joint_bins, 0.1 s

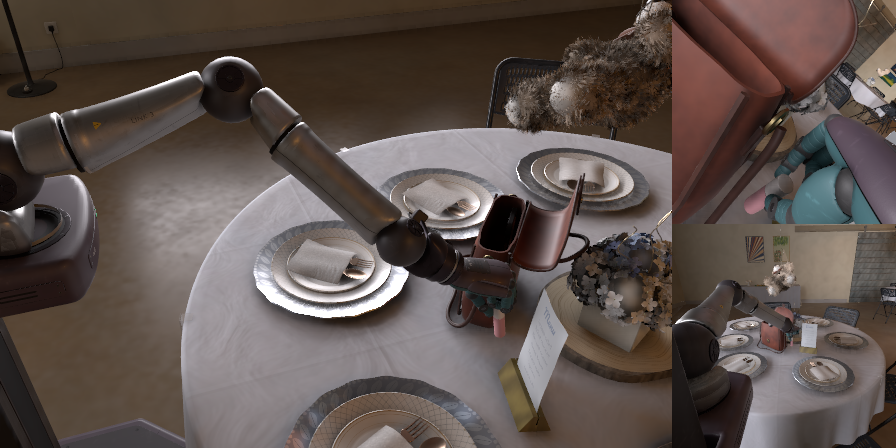R joints -3 79 -44 65 139 23 -97, 783 -228 100, 33 -8 -94, 88 -32 34, 6, tips 15 31 124, 16 61 125, 7 45 64, -10 42 56, -22 42 51. Torso joints 718. Camera 287 -842 788, 26 78 -57, 95 -32 -1

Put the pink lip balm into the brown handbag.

128 119 126 134 118 138 126 0 128 128 128 128 128 128 128 128 128 128 128 128 128 128 128 128
